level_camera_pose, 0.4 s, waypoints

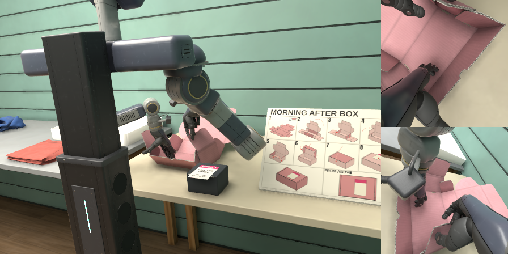R -33 391 1359, 0 100 0, -34 0 94, 19, tips 15 23 124, 15 70 125, 6 43 74, -10 40 66, -22 39 60. L -184 489 1353, -38 86 -34, -63 -52 -59, 96, tips 15 36 106, 21 -130 107, 5 -127 109, -12 -131 105, -31 -125 84. Base. Camera 532, -2 25 97, 100 8 0
R492598590500600500466500594019t500500500i500500500m500500500r500500500l500500500 L454622588462586466437448441096t500500500i500500500m500500500r500500500l500500500 B500500500

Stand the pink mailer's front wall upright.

R507587580500600500466500594017t501502500i500501500l501500499 L454624588459583462439444444096t499500500m500480489r500500499
